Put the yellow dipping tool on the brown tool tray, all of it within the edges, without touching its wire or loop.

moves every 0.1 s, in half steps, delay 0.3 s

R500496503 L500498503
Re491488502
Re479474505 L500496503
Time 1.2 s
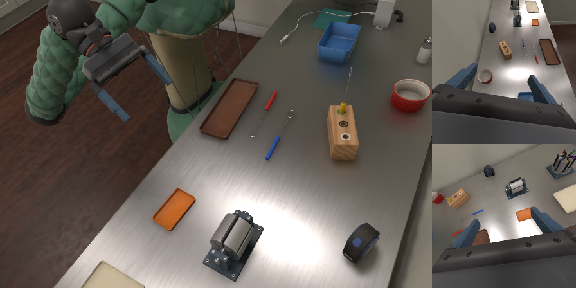C549 R452614378558567453434505425110e343666445 L597601460463559428423523559110e627654592

Re472468509
Re476470508
Re476468508
Re476466508
Re476466508
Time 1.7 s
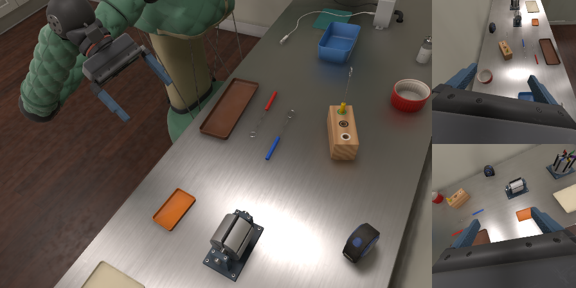C549 R452614378558567454434505425110e339662447 L597601460463559428423523559110e627654592

Re480468507
Re482470506
R501496504e482470506
Re480468507
Re488472504
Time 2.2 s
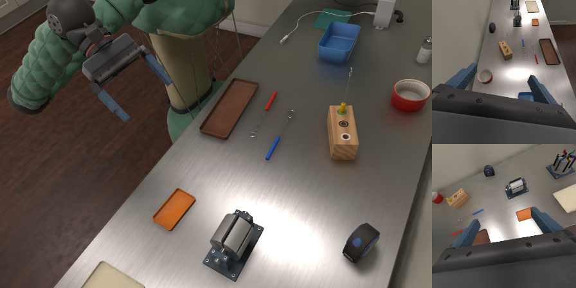C549 R452614377558567454434505425110e334656449 L597601460463559428423523559110e627654592

Re488472504
Re488472504
hold
hold
hold
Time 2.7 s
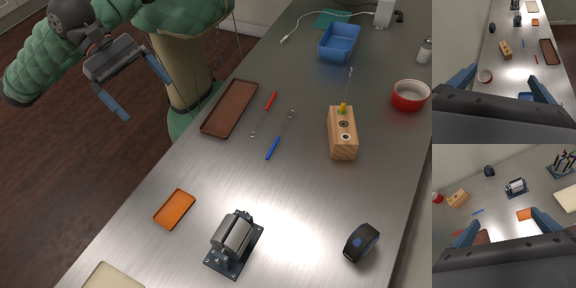C549 R452614378558567454434505425110e330650451 L597601460463559428423523559110e627654592

R518500507499496498500
R538504511498492497500
R564510520496486495500
R583514525495480494500
R599518529495476494500e514450475
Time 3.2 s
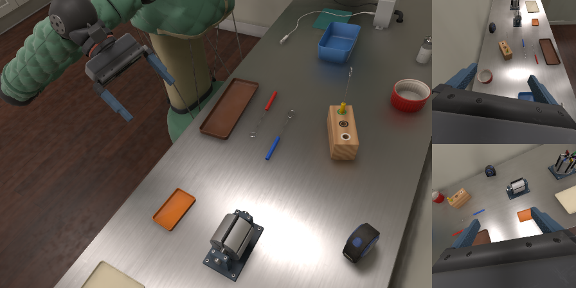C549 R455614378559567454435505424110e329648451 L597601460463559428423523559110e627654592

R607520533494474492493e514438472
R608522535494474492500e519436469
R607524533496476491478
R607524533496476491500
R609528534496476491481
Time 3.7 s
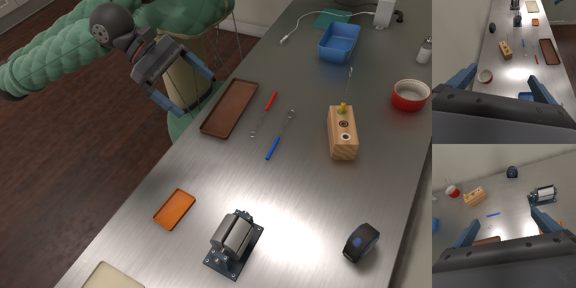C549 R479620385570561464452505413110e332638446 L597602460463559428423523559110e627654592

R605528531496476491500
R605530531494476492483
R605534531494476492500
R605536531494476492490
R604538530494474489500
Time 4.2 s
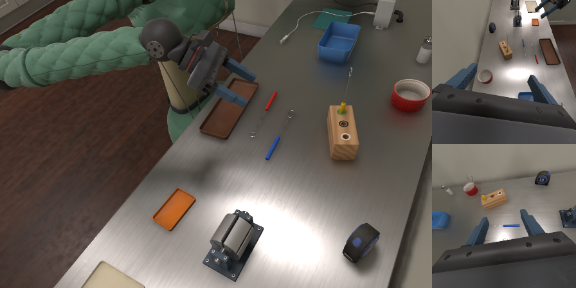C549 R507628393581555479472505404059e340621437 L597601460463559428423523559110e627654592

R600538528496476491500e594432453
R595542524496478491500
R588542522495480494500
R569532516496486495500e587470466
R550522513498492497500e567476476
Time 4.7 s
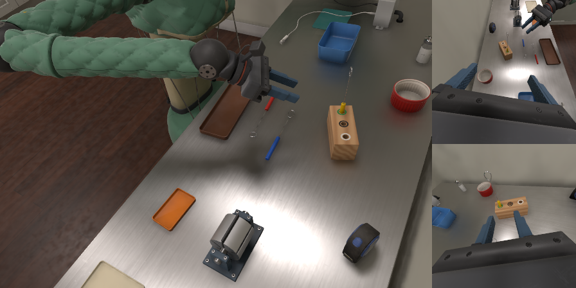C549 R534639400588548495493502400041e359600427 L597601460463559428423523559110e627654592

R523508508
hold
R500496503
hold
R504498505500500500497
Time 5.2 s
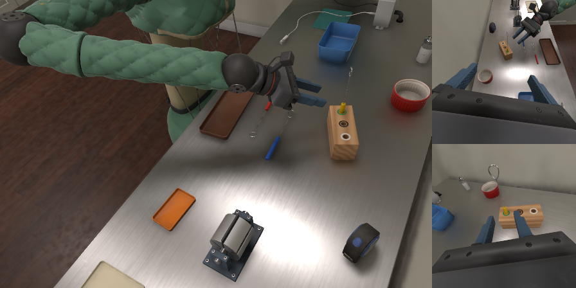C549 R547646403589545502502500400041e376592421 L597601460463559428422523559110e627654592

R514508505e530492490
R525522504e549480486
R541532505498502501495e571470482 L501496504
R550538503498504501492e582476479
R548534504
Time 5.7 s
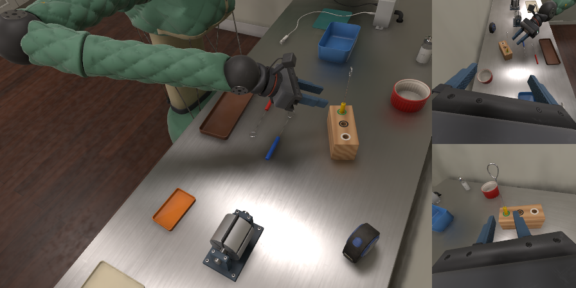C549 R549648403589545502502500400038e378591420 L597601460463559428423523559110e627654592

R538526504
R530514503
R520506503 L498496504
R511502504
hold
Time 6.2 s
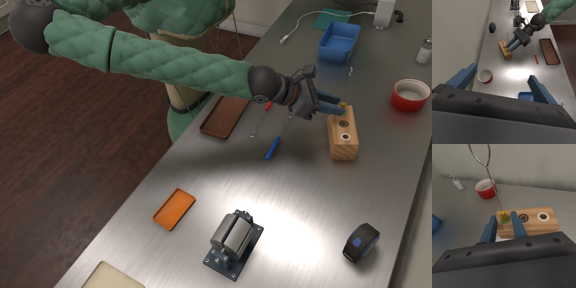C549 R561657403589546501501500400030e393584417 L597601460463559428423523559110e627653592

hold
R499494506499502498492
hold
R501496504498500501500
hold
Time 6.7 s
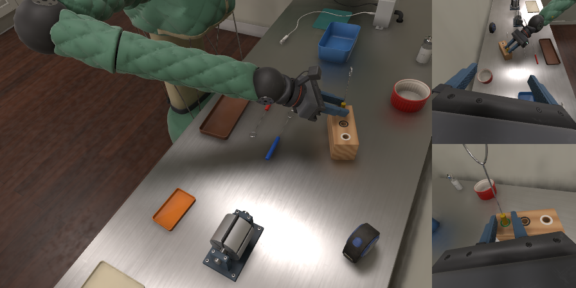C549 R563658403589545500501500400030e397584416 L597601460463559428422523559110e627653592

hold
hold
R499496506500500500478
hold
hold
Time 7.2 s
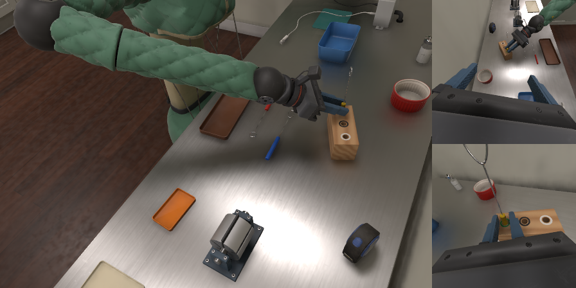C549 R563658403589545500500499400022e398582417 L597601460463559428423523559110e627653592

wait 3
R501478504
R501460504
R499448506
R499442506
R499442506
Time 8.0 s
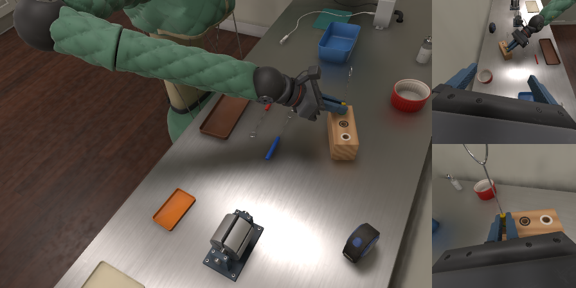C549 R563657403589545500500499400010e397582417 L597601460463559428423523559110e627653592

R495442506498498501500
R478452511494494509500
R460462517489490518500
R447474522483486525500e474496509
R442486523481484529500
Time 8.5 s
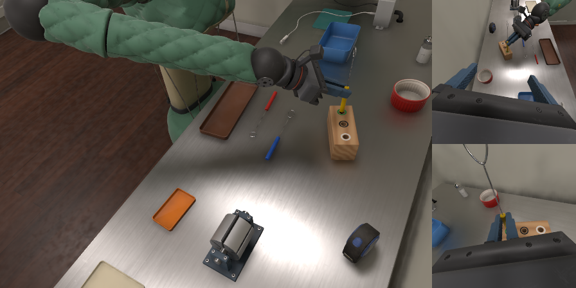C549 R562644403589546500501499400010e394577419 L597601460463559428423523559110e627653592

R441496521483482530500
R441500521483482530500
R439504522483482530500
R441504521483484530500
R441506521483482530500
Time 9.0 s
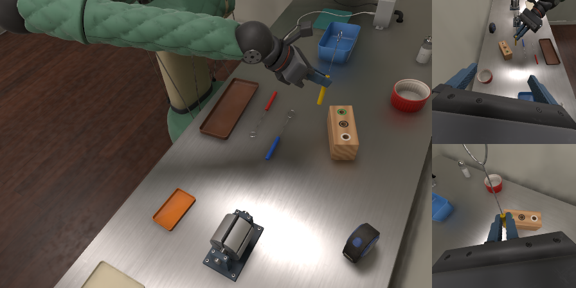C549 R549638407577563503515487402010e384574423 L597601460463559428423523559110e627653592

R441504521483482530500
R438506521483482530500e500484507
R438506521481484531500e502482506
R440508520483484530500e506478508
R441506521483482530500e507474510
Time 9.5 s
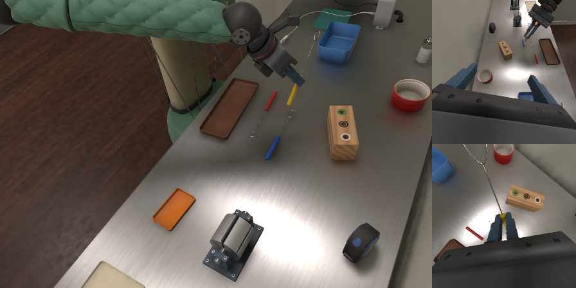C549 R533640411558581502535477409010e378570427 L597601460463559428423523559110e627654592

R441506521483482530500
R439506522481482531500
R441506521483484530500
R440508520483484530500
R441510518483482530500
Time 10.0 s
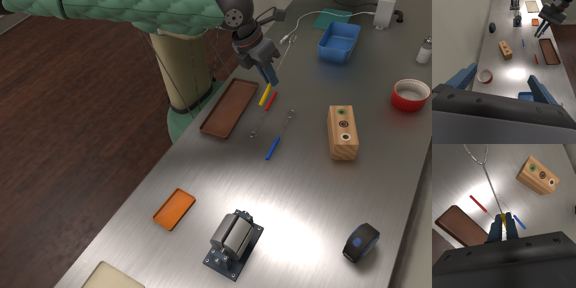C549 R518643416535593494555475420010e374565431 L597601460463559428423523559110e627654592

R441512521481482531500
R443518520483484530500
R444520519481484529500e522474503
R449526518481482529500e530474500
R450532517483482530500e540468500
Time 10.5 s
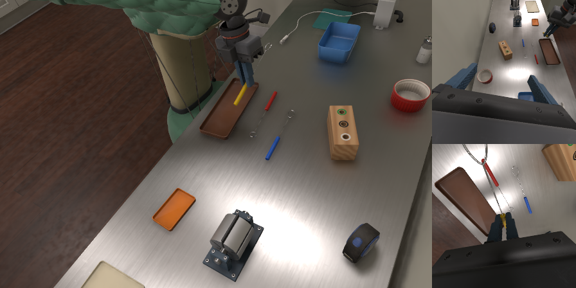C549 R502646420512598482572479434010e373558435 L597601460463559428423523559110e627654592

R461536514483484527500e552468499
R471538511485486524500e558474494
R480540510489490518500e556484488
R489536506496496511500e547496483
R495522504498498504500
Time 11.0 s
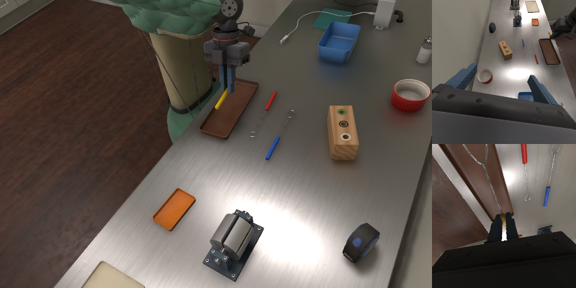C549 R489654424491594466585490449010e378551437 L597601460463559428423523559110e627654592

hold
R498496504
hold
hold
hold
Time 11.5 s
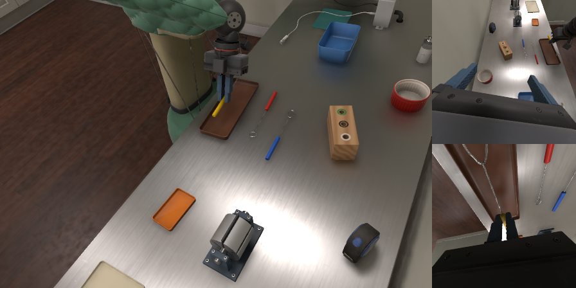C549 R486662424485590460589495454010e385549435 L597601460463559428423523559110e627653592

R500496503
R501494504
hold
R500494503
hold
hold
